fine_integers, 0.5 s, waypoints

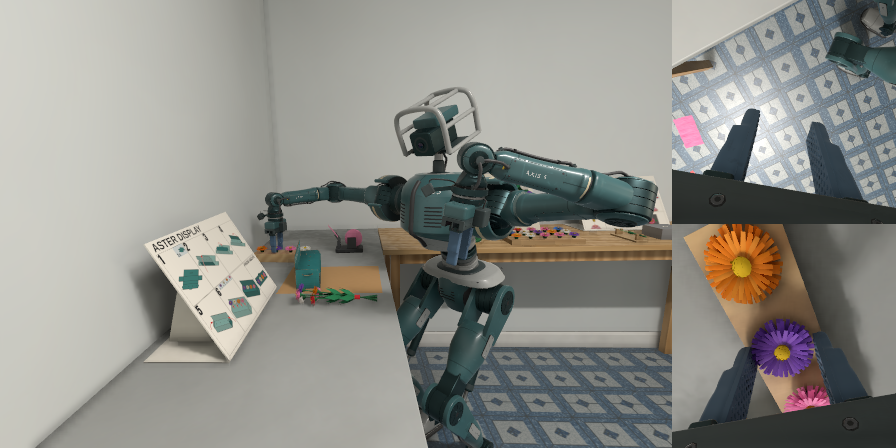R 392 -552 55, 1 -1 -100, -80 -61 -1, 48. L 351 315 202, 2 -15 -99, -98 -21 1, 40. Base. Camera 950 745 416, -55 -82 -19, -83 56 -4
39195,-55193,5499,28147,-13950,189,4787,35078,31473,20244,23626,-19025,1654,4049,0,0,0

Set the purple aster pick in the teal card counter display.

39117,-55067,12367,28143,-13947,182,4551,35081,31476,20244,23621,-19016,1643,4049,1,16,-1
